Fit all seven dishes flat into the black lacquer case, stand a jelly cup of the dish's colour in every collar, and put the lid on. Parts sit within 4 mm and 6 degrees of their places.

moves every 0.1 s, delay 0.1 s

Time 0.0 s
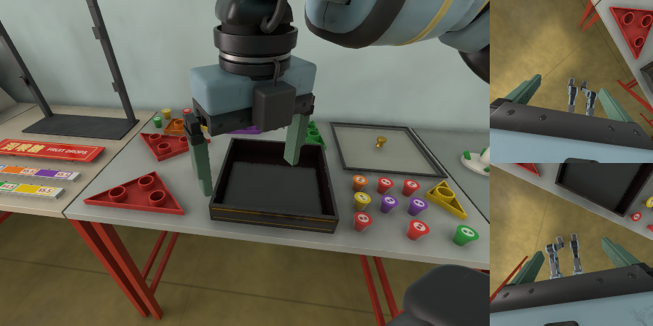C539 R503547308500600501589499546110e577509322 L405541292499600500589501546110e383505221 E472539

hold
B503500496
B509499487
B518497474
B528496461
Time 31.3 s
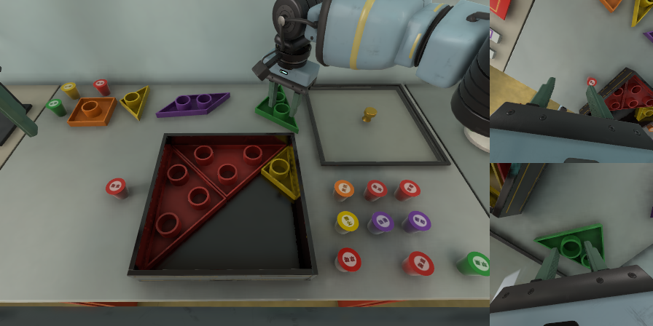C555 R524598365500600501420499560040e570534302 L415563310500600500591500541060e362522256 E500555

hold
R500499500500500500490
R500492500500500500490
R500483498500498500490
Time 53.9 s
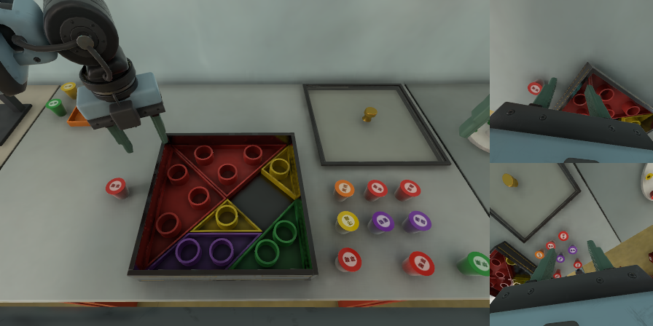C555 R588562307500600500590500456060e639528252 L449587331500600500593500537055e387522286 E500555

L459500534500489500500
L459502534500489501500
L459502534501489501500
L459503534501489500500
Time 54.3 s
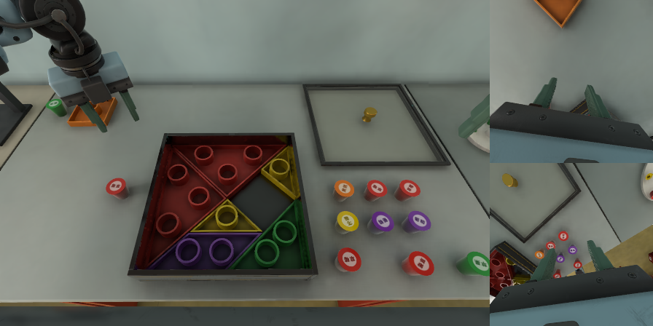C555 R588562307500600500590500456060e639528252 L433588344500600500586500550055e384524285 E500555

L459503534501489500500
L459505534500489501500
L461507532500490501500
L464508530501491500500
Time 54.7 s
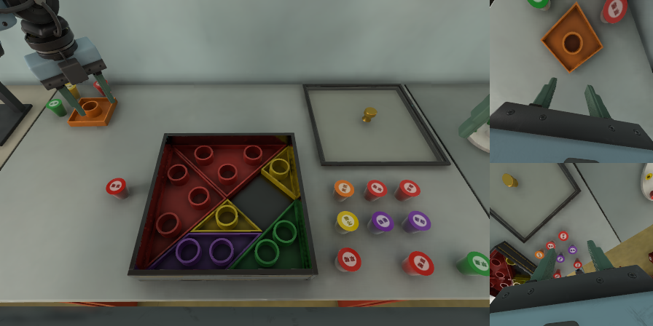C555 R588562307500600500590500456060e639528252 L413590360499600500576501565055e387529288 E500555

L470510525501492500500
L480511517501495501500
L491510509500497501500
L497508504
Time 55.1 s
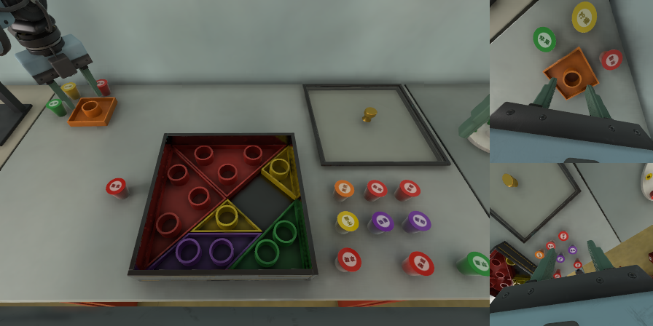C555 R588562307500600500590500456060e639528252 L404594368499600500570501571055e392532292 E500555

L500505501
L501503500
L501502500
hold
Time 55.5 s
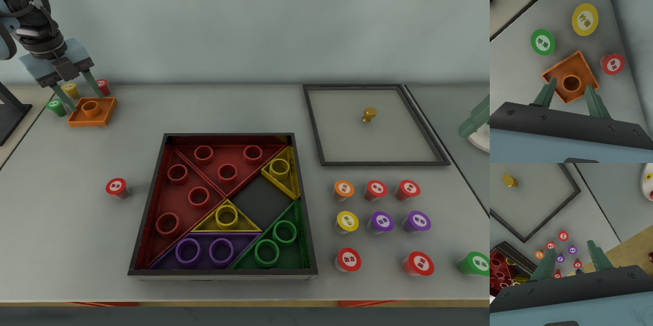C555 R588562307500600500590500456060e639528252 L404596368499600500570501572055e393533292 E500555

hold
L500500500
hold
L500503500
L501508500
L501511500e501501500
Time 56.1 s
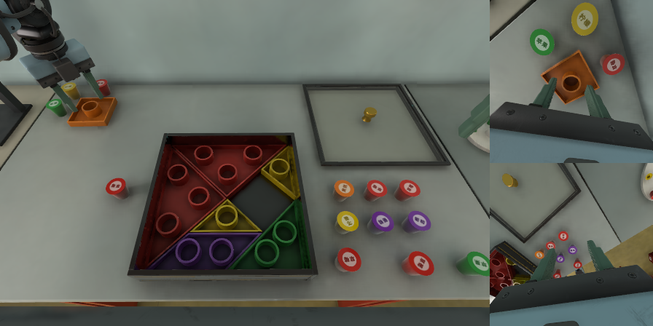C555 R588562307500600500590500456060e639528252 L404597368499600500570501572055e393534292 E500555

L501508500
L500503500
L500502500
L500501500500500500479
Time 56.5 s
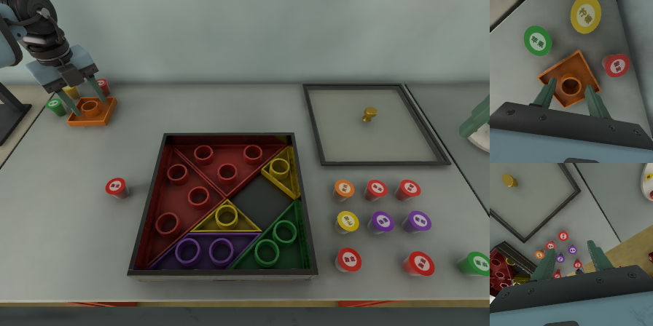C555 R588561307500600500590500456060e639528252 L404599368499600500570501572055e393534292 E500555

hold
hold
hold
L500499500500500500490
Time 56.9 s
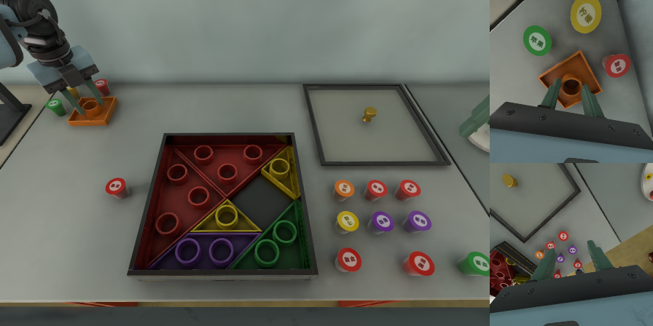C555 R588562307500600500590500456060e639528252 L404599368499600500570501572039e393534292 E500555

L502492498500500500490
L508484495500499500490
L521478487500495500500
L534476480500493500500
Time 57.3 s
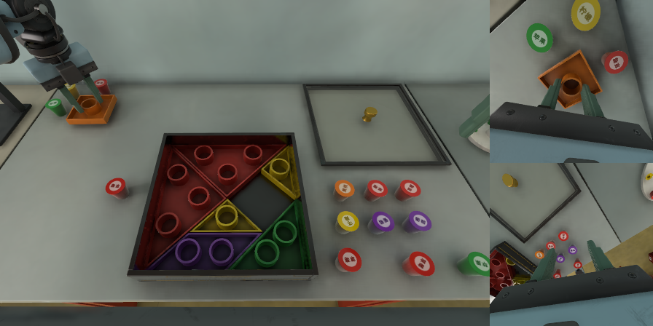C555 R588562306500600500590500456060e639528252 L407595366499600500569501573039e391530291 E500555

L541479475500491500500
L544484473500491499500
L546488472499490499500
L547490472499490499500e503486499
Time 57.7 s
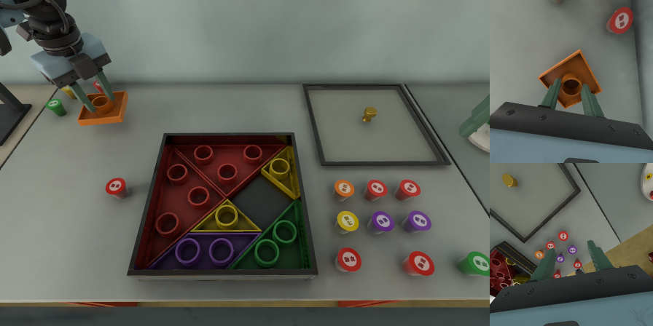C555 R588562307500600500590500456060e639528252 L422588357499600501560500580039e388526288 E500555

L548491472500490500500e507486502
L547492472500490500500
L547494472500490500500
L547496472500490499500
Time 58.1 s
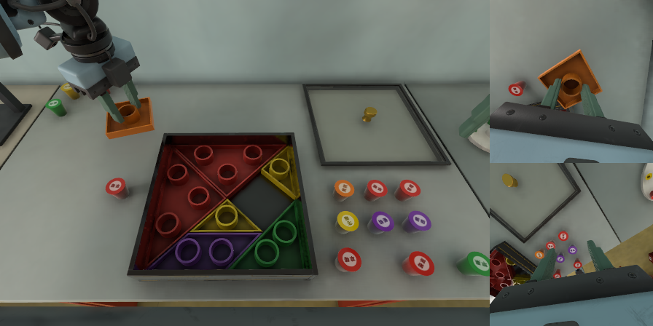C555 R588562307500600500590500456060e639528252 L445584343499600501546500589039e392520289 E500555

L547496472500490499500
L547496471499490499500e522489510
L547497471499490500500
L547498472500490500500
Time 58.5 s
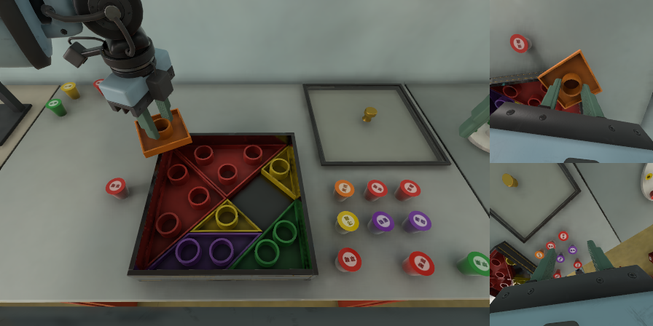C555 R588562307500600500590500456060e639528252 L465582331499600501532499595039e401516293 E500555

L547499472500490500500
L547499472500490499500
L547500472500490499500e536490509
L547500472500490500500
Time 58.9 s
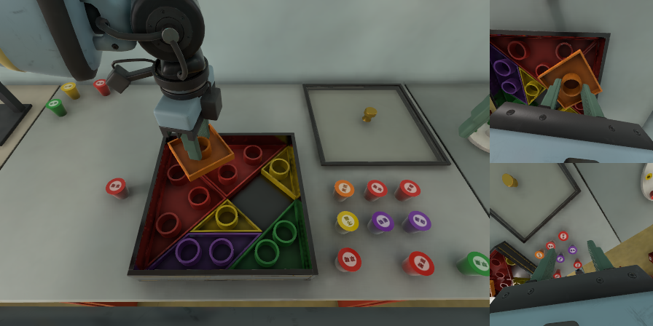C555 R588562307500600500590500456060e639528252 L483582320499600501519499598039e411514297 E500555

L545502472500490500500
L542502475500491499500
L532503481500493499500
L521504487500496500500
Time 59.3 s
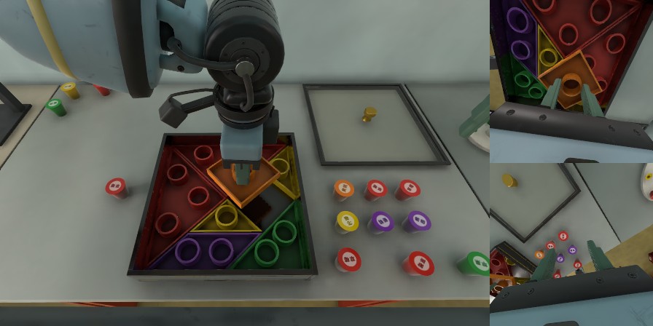C555 R588562307500600500590500456060e639528252 L504582307500600501504499600039e430511300 E500555

L511505493500498500500
L504506498
L500505501
L500503500
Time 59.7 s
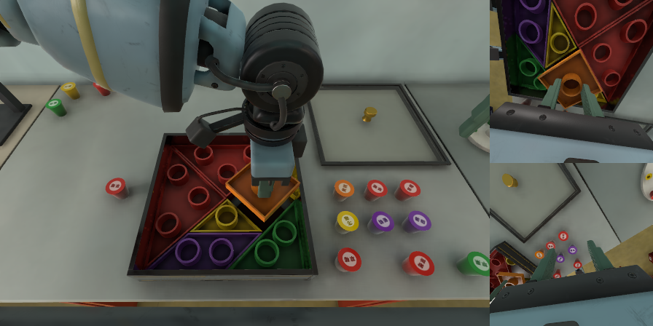C555 R588562307500600500590500456060e639528252 L508585304500600502501498600039e434512300 E500555

L500501500
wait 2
L500500500
L501501500
L501510500499500500500
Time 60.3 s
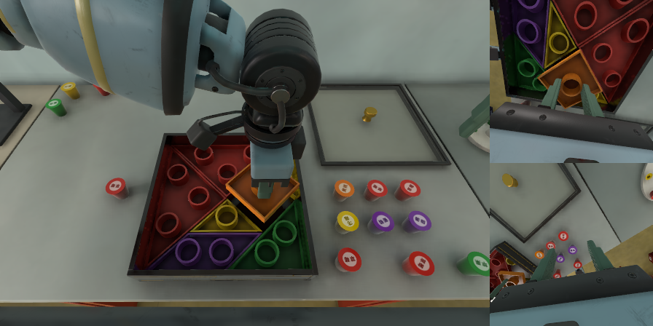C555 R588562307500600500590500456060e639528252 L508586304500600502501498600039e434512300 E500555

L501519500
L500524500
L500523500e505507502
L500518500e504507502
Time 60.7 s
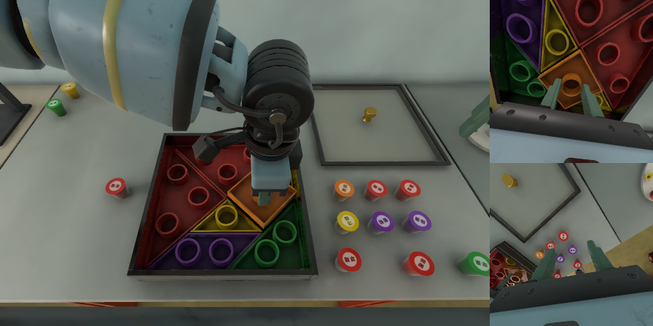C555 R588562306500600500590500456060e639528252 L508594304500600500501500600039e435516302 E500555

L501512499e503507502
Le501503501
L500502500
hold
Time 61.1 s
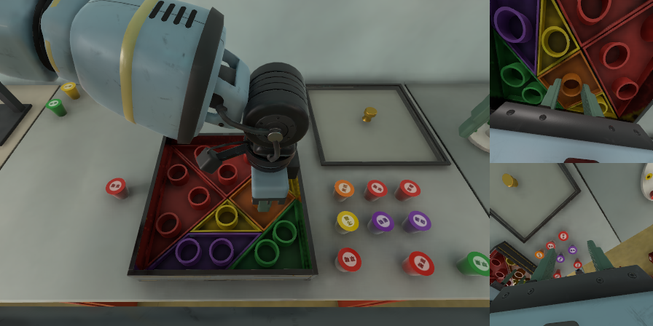C555 R588562307500600500590500456060e639528252 L508598304500600501501499600039e436518302 E500555

hold
L500500500500500500510
L500500500500500500507
hold
hold
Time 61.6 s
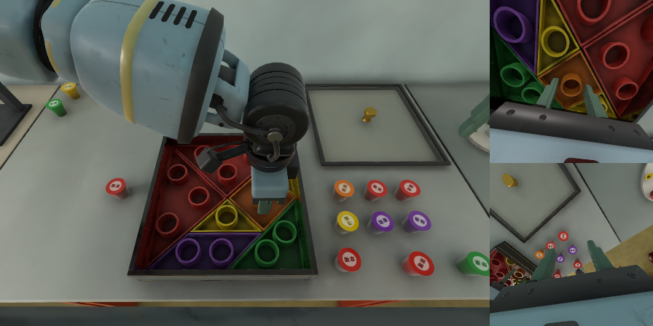C555 R588562307500600500590500456060e639528252 L508598304500600501501499600046e436518302 E500555

L499499500
L499493500
L495486501
L480484502
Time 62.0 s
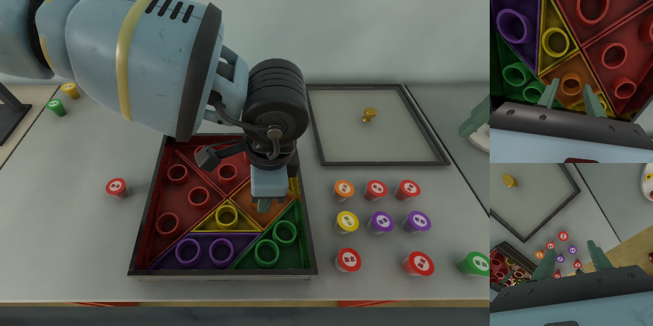C555 R588562307500600500590500456060e639528252 L507595304500600501501499600046e435517302 E500555

L463486502
L452489503
L448492503e450491486
L447494504
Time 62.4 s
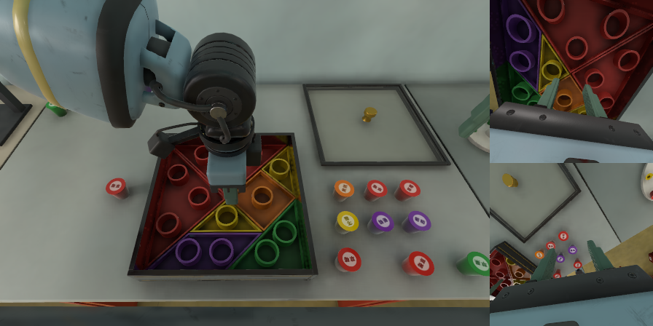C555 R588562307500600500590500456060e639528252 L489590306500600501501499600046e416513298 E500555

L446494504
L446496504500501501500
L446497503
L447499503e456504472
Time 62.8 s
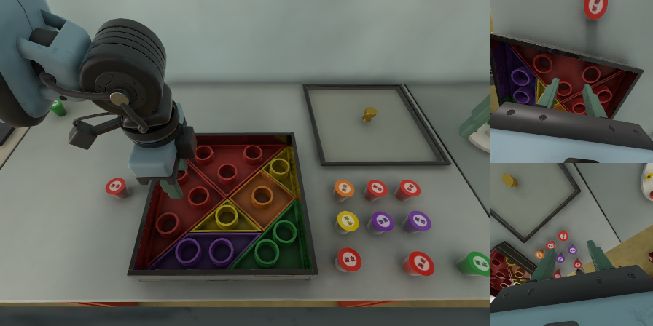C555 R588562307500600500590500456060e639528252 L468588307500600501502499600046e399513291 E500555

L447500504500500500500e458506469
L450503504e461510469
L455506503e468511472
L468509502
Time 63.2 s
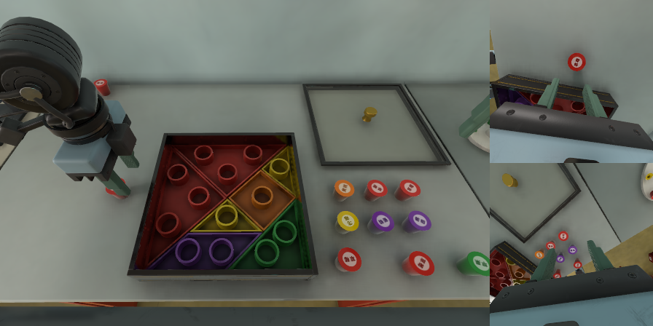C555 R588562307500600500590500456060e639528252 L444589309500600501502499600046e377518276 E500555

L481511501
L491510501
L497507501
L500504500
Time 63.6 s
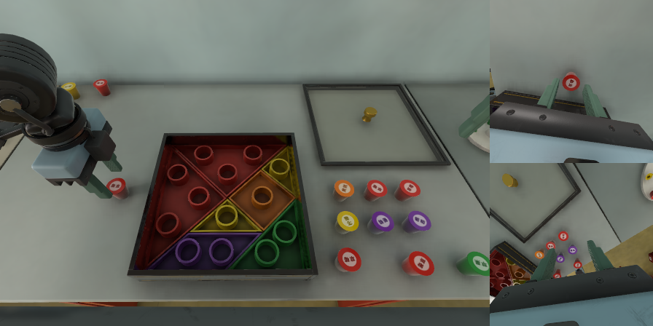C555 R588562307500600500590500456060e639528252 L439594309500600500502500600046e373521273 E500555

L501503500
hold
hold
hold
L500507500500500500497
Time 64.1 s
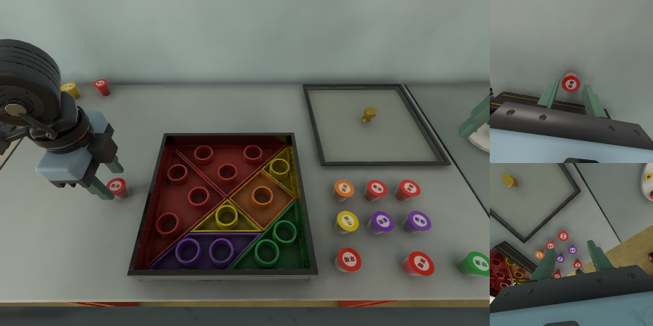C555 R588562307500600500590500456060e639528252 L439594309500600500502500600046e374521273 E500555

L501513500
L501511500
L501504500501500500497
hold
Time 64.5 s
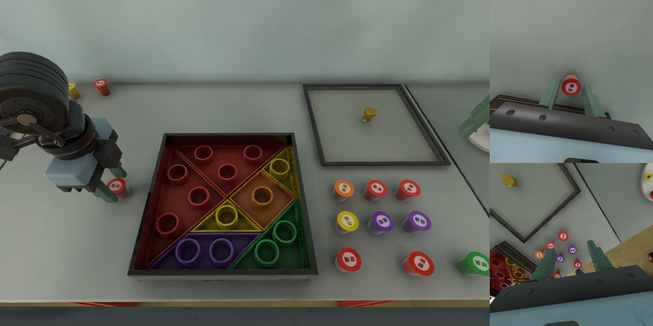C555 R588562307500600500590500456060e639528252 L439598309500600501502499600040e374523274 E500555

L500499500500500500497
hold
L500500500500500500497
hold
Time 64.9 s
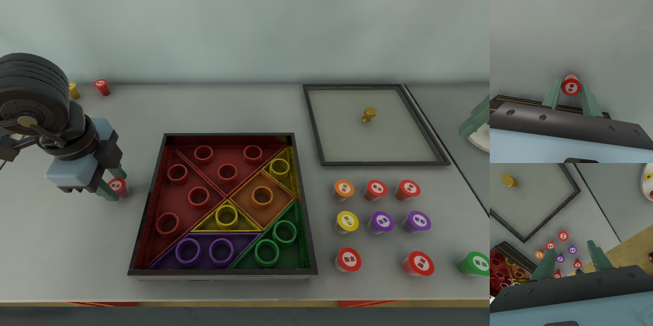C555 R588562307500600500590500456060e639528252 L439598309500600501502499600036e374523274 E500555

L500499500500500500497
L502492501
L506483502
L517474505e512482508
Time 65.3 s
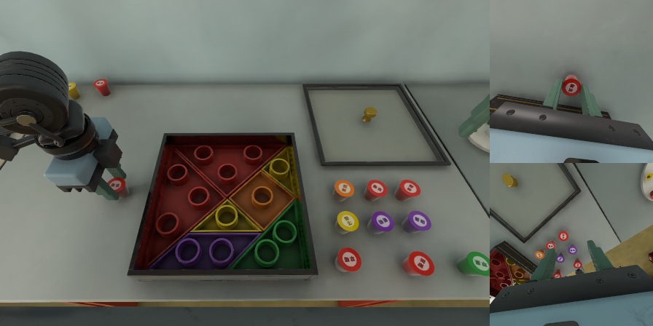C555 R588562307500600500590500456060e639528252 L440596310500600501502499600035e375521274 E500555

L528467508
L537468511
L542475512
L543489512
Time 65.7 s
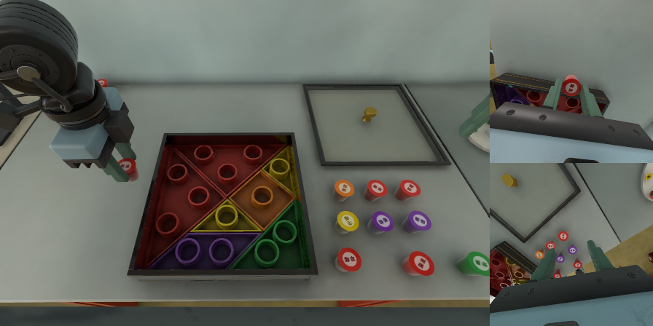C555 R588562307500600500590500456060e639528252 L450584313499600501502499600035e382514280 E500555

L539501511e536495524
L526511508e523500516
L511516504e509505508
L502514501
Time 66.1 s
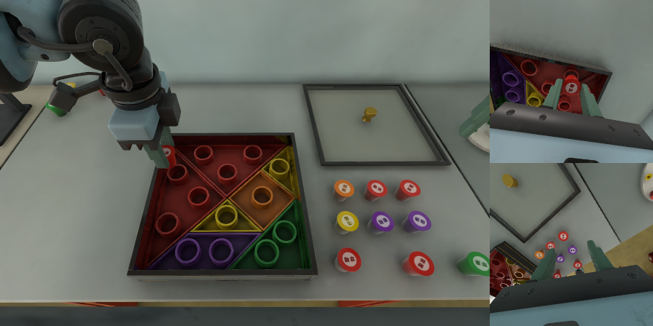C555 R588562307500600500590500456060e638528252 L466584317499600501502499600035e397513290 E500555

L500508500
L500504500
L500503500
hold
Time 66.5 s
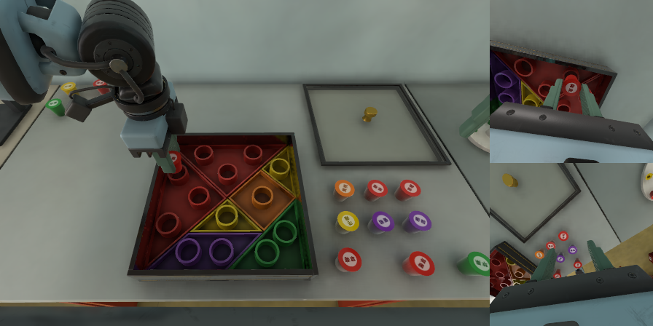C555 R588561307500600500590500456060e639528252 L467587317499600501502499600035e397514291 E500555

hold
hold
L501504500
L501509500
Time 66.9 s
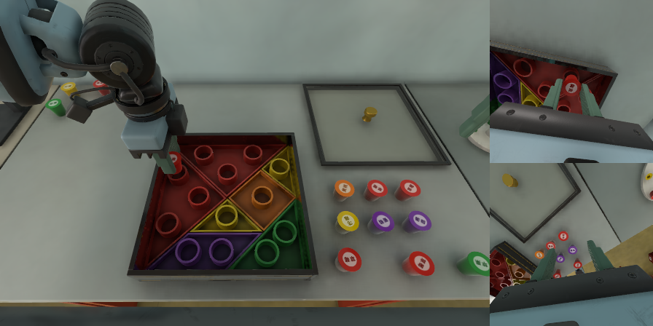C555 R588561307500600500590500456060e639528252 L467588317499600501502499600035e397514291 E500555

L501514500
L500516500
L500514500
L500509500
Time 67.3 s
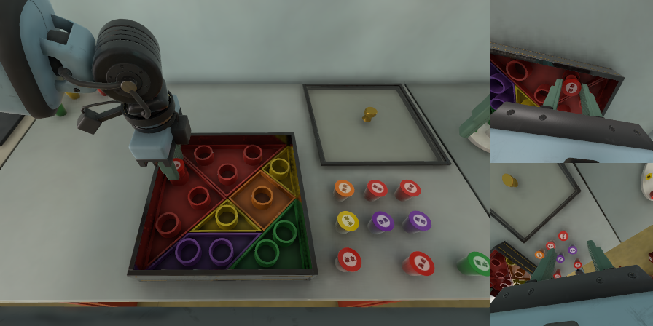C555 R588562306500600500590500456060e639528252 L467594317499600501502499600035e398517292 E500555

hold
L500501500
hold
hold
L500500500500500500507
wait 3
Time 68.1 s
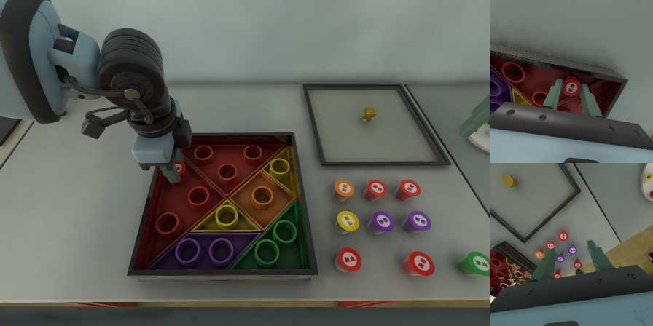C555 R588562307500600500590500456060e639528252 L467595317499600501502499600035e398518292 E500555

hold
hold
L500496500
L500488500
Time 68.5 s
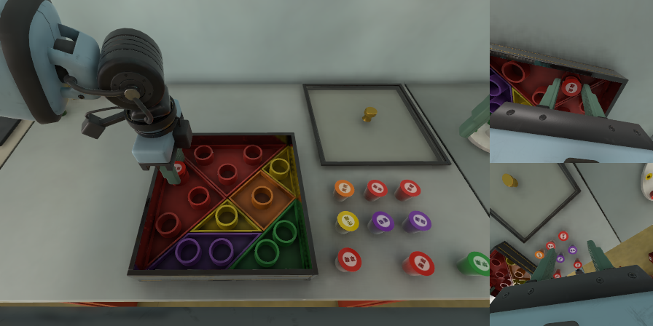C555 R588562307500600500590500456060e639528252 L467595317499600501502499600042e398518292 E500555

L495483503
L486482509e490490491
L474486516
L463492522
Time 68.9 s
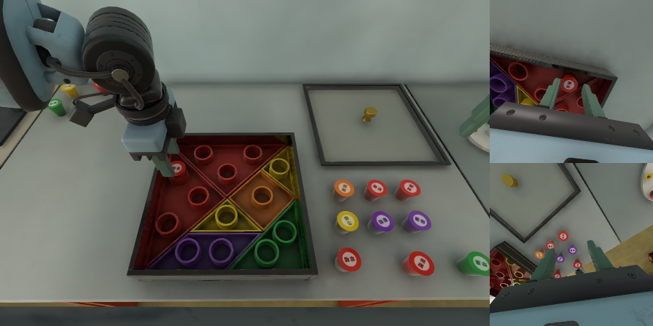C555 R588562307500600500590500456060e639528252 L463588320499600501502499600042e394515289 E500555

L456497525499500500503
L454499527
L455500527e483506488
L455501527e486504489
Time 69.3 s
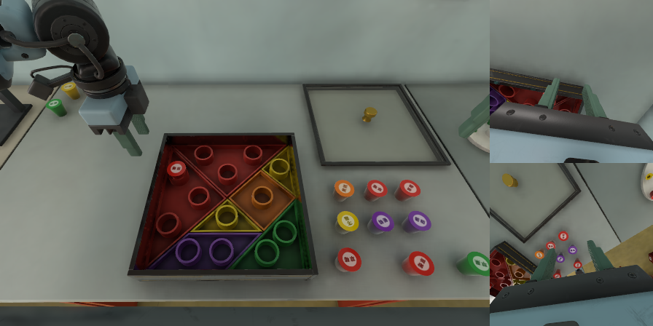C555 R588562307500600500590500456060e639528252 L444587331500600500502500600045e385518283 E500555

L455501527
L455501527
L454502527
L455502527501500500500
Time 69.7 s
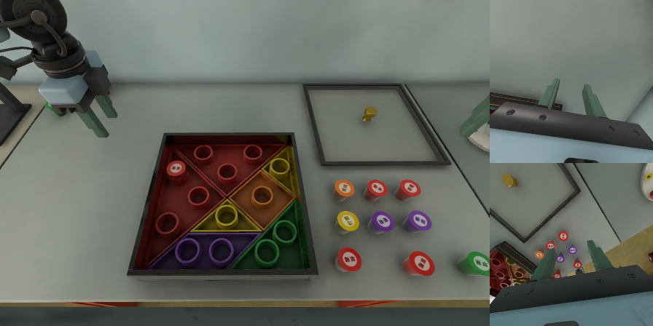C555 R588561306500600500590500456060e639528252 L425587343500600500502500600045e381521281 E500555

L455502527
L455503526e503505505
L455504526e507505509
L456504527
